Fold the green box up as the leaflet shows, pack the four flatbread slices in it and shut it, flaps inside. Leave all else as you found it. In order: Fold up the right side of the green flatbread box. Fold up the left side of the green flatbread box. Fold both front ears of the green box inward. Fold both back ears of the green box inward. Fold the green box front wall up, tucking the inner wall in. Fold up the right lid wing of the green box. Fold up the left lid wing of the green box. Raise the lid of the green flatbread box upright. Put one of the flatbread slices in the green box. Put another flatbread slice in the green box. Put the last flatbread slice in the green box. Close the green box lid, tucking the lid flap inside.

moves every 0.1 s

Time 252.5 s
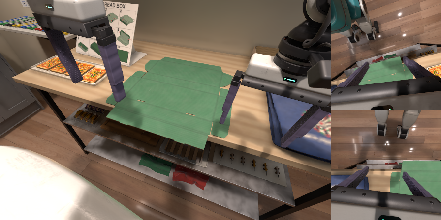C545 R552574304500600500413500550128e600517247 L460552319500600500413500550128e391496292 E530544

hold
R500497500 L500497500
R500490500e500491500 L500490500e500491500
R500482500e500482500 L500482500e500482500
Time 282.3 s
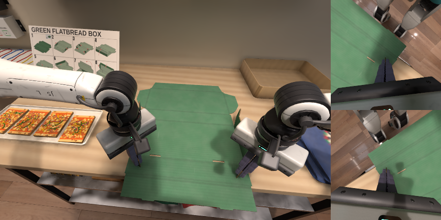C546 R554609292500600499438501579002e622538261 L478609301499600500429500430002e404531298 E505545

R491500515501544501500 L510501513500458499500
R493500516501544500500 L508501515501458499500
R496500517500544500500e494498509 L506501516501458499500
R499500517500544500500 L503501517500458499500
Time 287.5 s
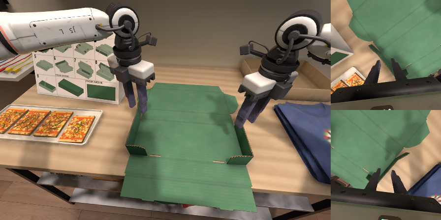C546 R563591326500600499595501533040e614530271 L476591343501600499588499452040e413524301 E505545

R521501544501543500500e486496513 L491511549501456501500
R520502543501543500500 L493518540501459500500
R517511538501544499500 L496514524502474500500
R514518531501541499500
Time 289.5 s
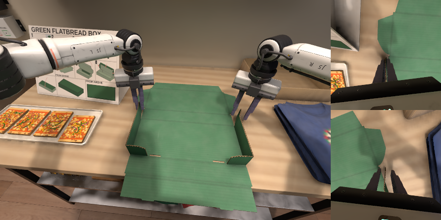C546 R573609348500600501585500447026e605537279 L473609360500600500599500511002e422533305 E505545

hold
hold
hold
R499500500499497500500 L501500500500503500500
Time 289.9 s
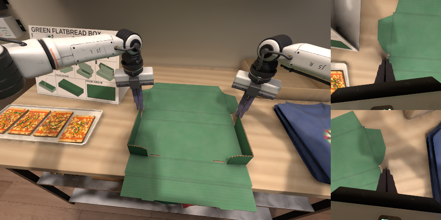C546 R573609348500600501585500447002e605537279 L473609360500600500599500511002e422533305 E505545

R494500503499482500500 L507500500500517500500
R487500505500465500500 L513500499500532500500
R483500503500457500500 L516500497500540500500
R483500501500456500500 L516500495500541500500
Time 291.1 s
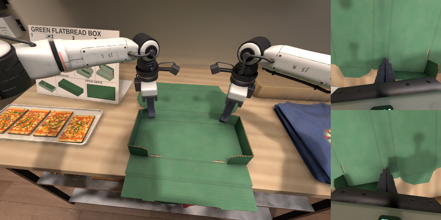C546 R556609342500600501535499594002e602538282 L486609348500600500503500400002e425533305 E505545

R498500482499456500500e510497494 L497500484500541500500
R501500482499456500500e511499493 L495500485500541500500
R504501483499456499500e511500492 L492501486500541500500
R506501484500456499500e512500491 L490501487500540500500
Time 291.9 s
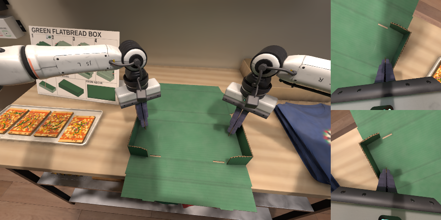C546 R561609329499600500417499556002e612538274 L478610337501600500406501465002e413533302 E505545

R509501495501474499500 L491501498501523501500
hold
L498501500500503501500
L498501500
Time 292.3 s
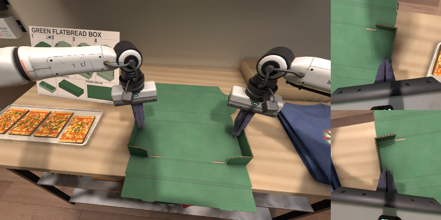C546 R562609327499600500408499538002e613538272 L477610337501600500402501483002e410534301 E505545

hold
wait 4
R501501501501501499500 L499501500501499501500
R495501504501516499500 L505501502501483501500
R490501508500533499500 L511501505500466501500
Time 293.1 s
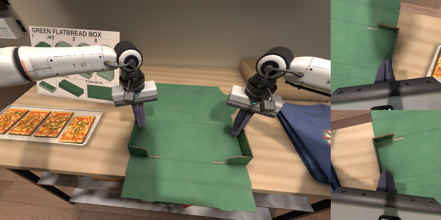C546 R562609328499600500412499547002e613538273 L478610337501600500404501473002e411534302 E505545

R487501512500543499500 L515501509500457501500
R488501514501545500500 L514501512501455500500
R491500515501545500500 L512500514501454500500
R494500517501546500500e489498510 L510500515501454500500
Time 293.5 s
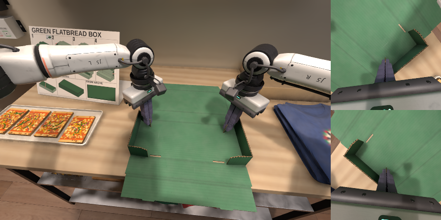C546 R556610333500600500458500591002e607538278 L483610341500600499440499420002e419534304 E505545

R497500518500546500500e488498509 L507500517501455500500
R499500517500542500524e490499508 L504500517501458500524
R500500510500527500500e494500503 L502500511501473500500
R501500504e498499501
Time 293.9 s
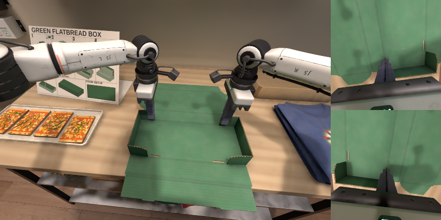C546 R555609340499600500513500599002e603537281 L486609347500600499491499400002e424534305 E505545

L500500501501498500500
hold
hold
hold
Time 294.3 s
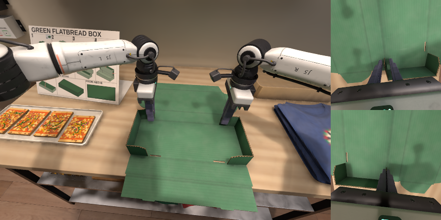C546 R556609340500600500514500599002e603537281 L486609347500600500493500400026e424534305 E505545

hold
hold
hold
hold
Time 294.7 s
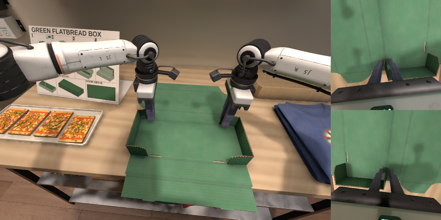C546 R556609340500600500514500599026e602537281 L486609347500600500493500400026e424534305 E505545

hold
R500496500 L500498500500500500504
R500477500 L500487500
R498457497 L500474500
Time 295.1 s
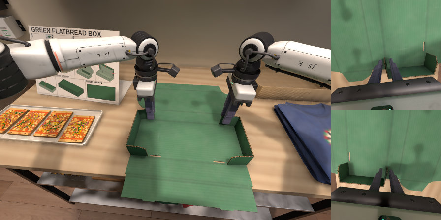C546 R556603340500600500514500599026e602535281 L486605347500600500493500400028e424533305 E505545

R491454481 L500467499
R484464464500499500514 L500468499500503500540
R478480452 L500479496500517501540
R475493446 L499491494500531501540
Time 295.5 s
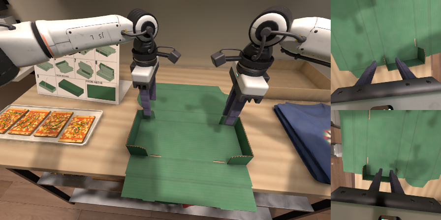C546 R548590324500600501513499599038e606529278 L486594346500600501476501403070e423527304 E505545

R473500443 L498498493499538501540
R472501442499499500500e504494496 L498499492499539501540
R472501441 L499498491500539501540e495497498
R473502441 L498497490500539501540
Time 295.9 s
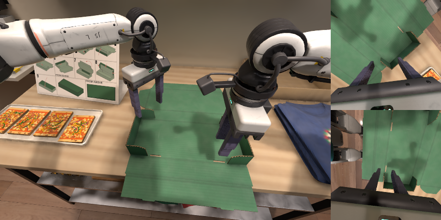C546 R538589302500600501512499599040e608526276 L485593343499600501431500428088e422527304 E505545

R472505442 L498496489499539501539
R471509443 L498498488499539501500
R471515444498499501500 L498499489499539501500
R471522447e467501520 L498501489499538501500
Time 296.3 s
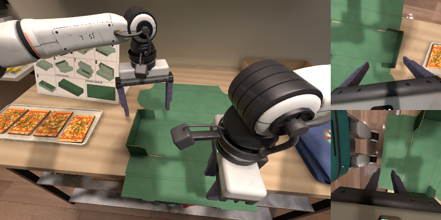C546 R524594275500600501511499599040e600525281 L484592338498600501401498486127e419526303 E505545

R475532455499499500500e463507522 L499506493499529501500
R480536465e465517520 L499509497499519500500
R488525479 L500507499499509500500
L500503500500503500500
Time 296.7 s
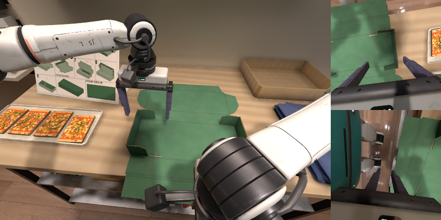C546 R517606263501600501511499599040e587530289 L484595336498600500401498511127e418528303 E505545

hold
hold
R500507500 L501519499
R501513499 L504537498500499500500
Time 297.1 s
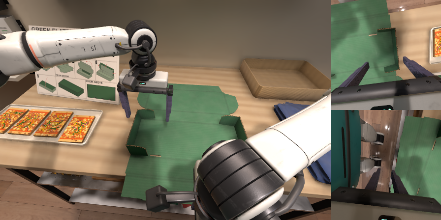C546 R517608263500600500511500599040e587531289 L484601336498600500401498511127e418530303 E505545

R501516500 L510541498
R500515501 L515533499
R500515500 L511527499
R500513501 L505521499
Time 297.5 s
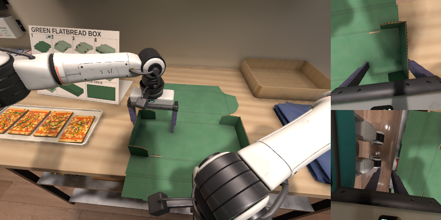C546 R517614263500600500511500599040e586535290 L489614336498600501401498510126e422537305 E505545

R501507506 L502512500
R502501511
R501493510
R500487506 L499510499
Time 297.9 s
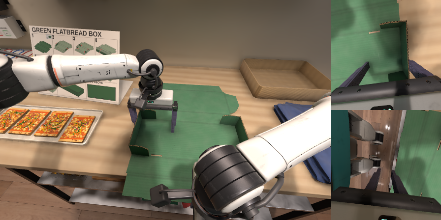C545 R518614266500600500511500599039e588536289 L489614336501600501401501510126e421538305 E505545

R500482507500500501500
R500478510
R501474515
R501471519
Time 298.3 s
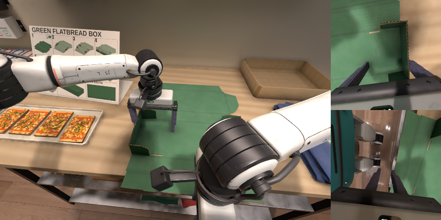C545 R518604269500600499511502599038e591531288 L489614337501600501401501510126e421538305 E505545

R501471523
R502474526
R502477529
R502481532e505489495
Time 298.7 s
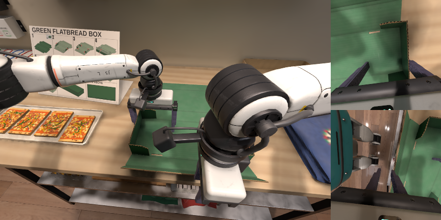C545 R519593278500600498510502599038e594525286 L489614337501600501400501510126e421539305 E505545

R502486535e504491496
R503490536
R503494536
R503497534502500500506
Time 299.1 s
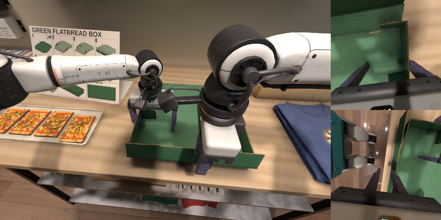C545 R521588291499600499511501599039e596523284 L490614337501600501400501510126e421539305 E505545

R503502529503500500500
R502507522504500499500
R502513519507500499500
R502518517508500499500
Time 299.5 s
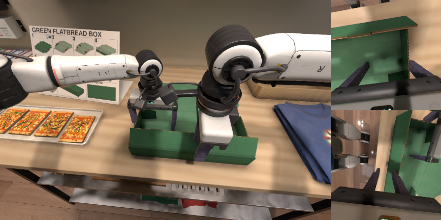C545 R521591300500600508510492599044e595524285 L490614336501600501400501510126e421539305 E505545

R502521515509500499500
R502523512508500499500
R501523507504500500500
R501522503500500500495
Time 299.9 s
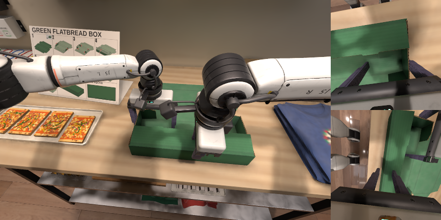C545 R522598305501598519511481598045e596526285 L490614336501600501400501510126e421539305 E505545

R501520501496500500500
R501519502493500500500
R501519501491500501500
R501519499490500501500
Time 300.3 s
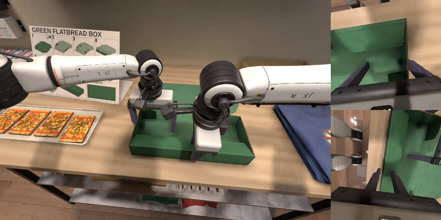C545 R522603306500599511511489599040e595530286 L490614337501600501400501510126e421539305 E505545

R500520498490500501500
R501524497490500500500
R501522496486500501500
R501518495482500502500 L498507498
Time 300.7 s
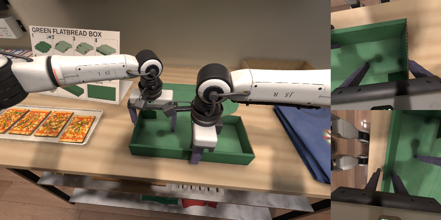C545 R522610306499600495511505599041e594535287 L490614336501600501400501510126e421539305 E505545

R500512495482500502500 L495496498
R499507494484499502500 L490481499
R499503494486499502500 L486464501
R499500495488500501490 L482457500500500501460
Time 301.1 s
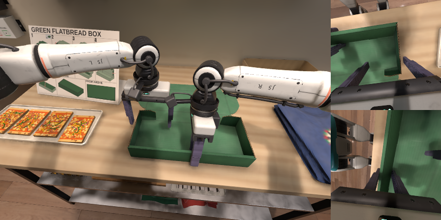C546 R522611304497597474510526596042e591539288 L485604336498600501401498510127e419534304 E505545

R499500496492500501490 L475461493497500497460
R500500498496500500490 L471469483495501492460
L478482465494501489500e454497479
R500502497497500500490 L491494451493500489460
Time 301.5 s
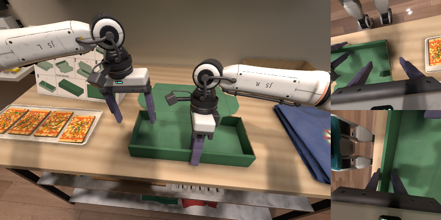C546 R522611304496596472510529595039e591540288 L475593325511599494401512511089e403530297 E505545

R500502498497500500490 L502506448493500489460
R500502498497500500490 L508513453494501489460
L507510471495501493460
R500502498497500500500 L503504490497500498460
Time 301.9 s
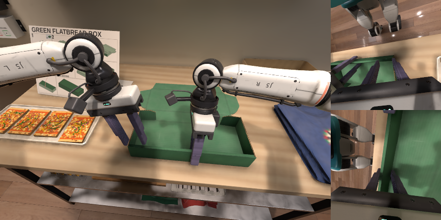C546 R522610304496596472510528595038e591540288 L477596309523597488404524510047e392535291 E505545

R500502498499500500500 L501501499499500500460
R500500498503500499500 L500501500500500500460
R500500498507500499500e505492498 L500501500500500500460
R500500497509500499490
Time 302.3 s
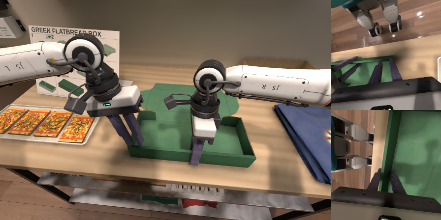C546 R522610304498598482510518598032e592538287 L477596309523597487403524510013e392535291 E505545

R500500498511500499490 L500500500500500500475
R500500499511500499490 L500502500
R500501499505500499490 L500509500
R500502500498500500490 L500517500
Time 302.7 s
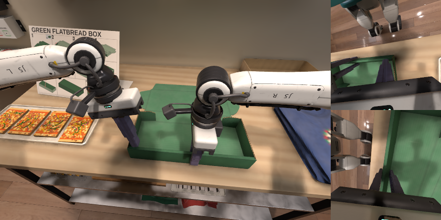C546 R522610303499600495510505599025e594535286 L477599309523597487403524510000e392536291 E505545

R500503500494500501490 L500518501
R500503499493500501490 L499516501
L499516501
hold
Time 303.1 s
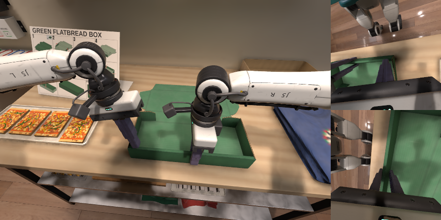C545 R522611304499600493510507599025e594536287 L477600310524596488404525510000e391537291 E505545

hold
R500503499494500501510
R500503499494500501505
hold
L499516501
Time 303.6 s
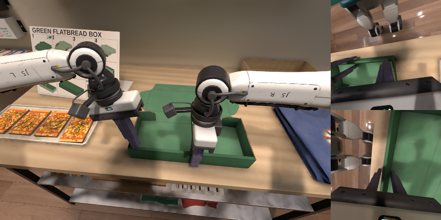C545 R522611304499600491510509599034e594536287 L477600309524596487404525510000e391537291 E505545

hold
hold
R499501501
hold
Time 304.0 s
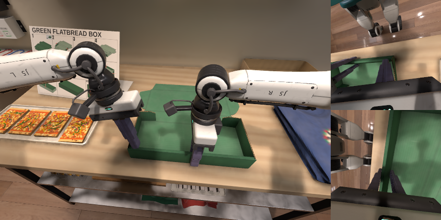C545 R522611304498599489510511599031e594537287 L477600309523596487404525510000e391537291 E505545

R499501501499500500497
R499501501499500500509
hold
hold
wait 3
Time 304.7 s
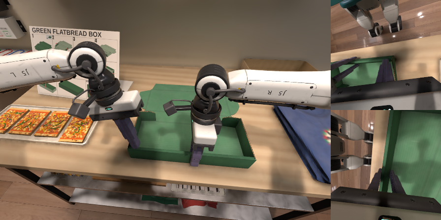C545 R522611304498599488510512599031e593537287 L477600309523596487404525510000e391537291 E505545

R501501500496500500510 L501509499
R503501499494500501509 L503502496
R503503499493500501500 L503495496
R502505498493500501500 L502490497
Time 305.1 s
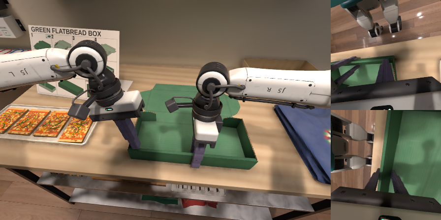C546 R522611303497598482510519598042e593537286 L478598307522597487403524510000e392536291 E505545

R501505499495500500500 L501491499
Le499493499
L500499501
R501503500500500500490
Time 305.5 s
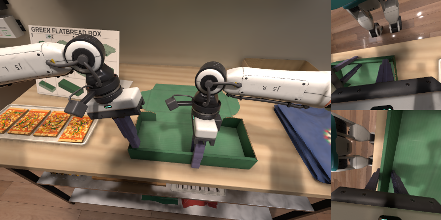C546 R522611303497597477510523597041e593538287 L478596307523597488403524510000e392534291 E505545

R501503500500500500490
R501503501499500500490
R501503501499500500490
R501504500498500500490
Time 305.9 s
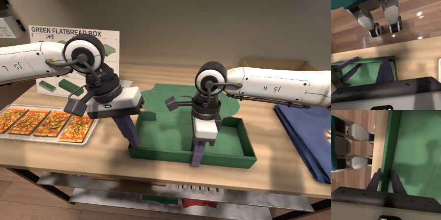C546 R522611303497598479510521597035e593538287 L478596307523597488404524510000e392534291 E505545

R501504499498500500490
R501504499497500500490
R501504499497500500500
hold
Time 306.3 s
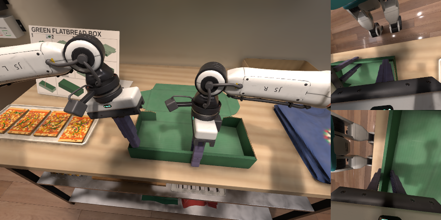C546 R522611303497598480510520597033e593538287 L478596307523597488404524510000e392534291 E505545

R502504499501500500500
R502504498505500499500
R502505497506500499490
R501504497506500499490
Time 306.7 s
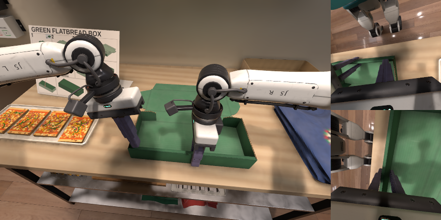C546 R522611303498599489510511599029e594537286 L478596307523597487404524510000e392534291 E505545

R501504497506500499490
R501503497506500499490
R501502497503500499490
R501502498500500500490
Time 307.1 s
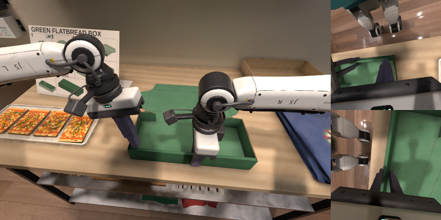C546 R522611302500600500510500599023e595535286 L478596307523597487404524510000e392534291 E505545

R501502498498500500490
R501502499498500500490
R501502499498500500490
hold
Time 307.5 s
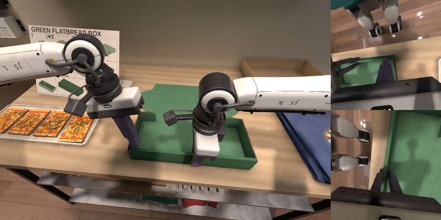C546 R522611302499600500510500599021e596535286 L478596307523597487404524510000e392534291 E505545

hold
hold
R501502499498500500517 L507501512495501498500
R501502499497500500500 L516502523490503495500
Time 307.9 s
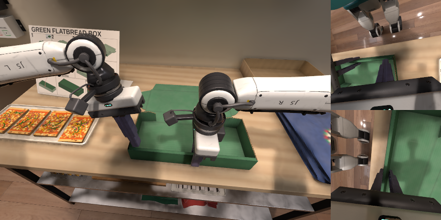C545 R522611302499600500510500599020e596535286 L479596309524596485404526510000e393534292 E505545

R501502499496500500500 L528510524489503495500
R501501499494500500500 L535518517491503496500
R501503498491500501500e498501501 L537524510493502497500
R500504498490500501500 L535526504495501498500
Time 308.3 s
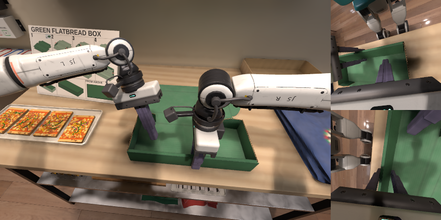C546 R522611302499600494510507599038e595535286 L493602317529591469406533510000e408541300 E505545

R500504498492500501500 L528526500
R500504499494500501490 L520524499
R501503500496500500490 L510519499
R501502500498500500490 L503515500
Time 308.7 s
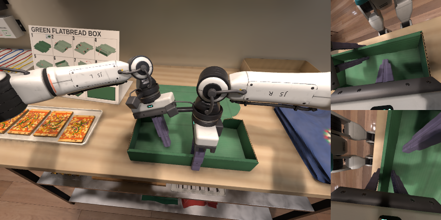C546 R522612301498599484510516598039e594537286 L502612317529590467406534510000e416546303 E505545

L500512500
R501502501500500500490 L500514500
R501502502500500500490 L500515499
R501502502500500500490
